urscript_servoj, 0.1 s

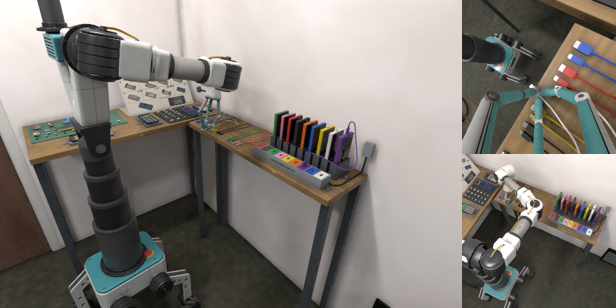R joints 78 8 -87 78 93 -93 72, 531 75 864, -30 2 -95, 95 -5 -31, 9, tips 0 -12 200, 9 5 200, -10 4 200. Torso joints 383. Base. Camera -181 -922 1358, 58 66 -47, 75 -66 0
servoj([1.3562, 0.1454, -1.5224, 1.3551, 1.6301, -1.6280, 1.2601])
rq_move(242)
set_thumb([0.000, -0.012, 0.200])
set_index([0.009, 0.005, 0.200])
set_middle([-0.010, 0.004, 0.200])
set_torso([0.383])
set_base([0.000, 0.000, 0.0000])

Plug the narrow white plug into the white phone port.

servoj([1.3560, 0.1480, -1.5248, 1.3576, 1.6337, -1.6242, 1.2643])
rq_move(245)
set_thumb([0.000, -0.010, 0.200])
set_index([0.008, 0.005, 0.200])
set_middle([-0.009, 0.003, 0.199])
set_base([0.000, 0.000, 0.0002])
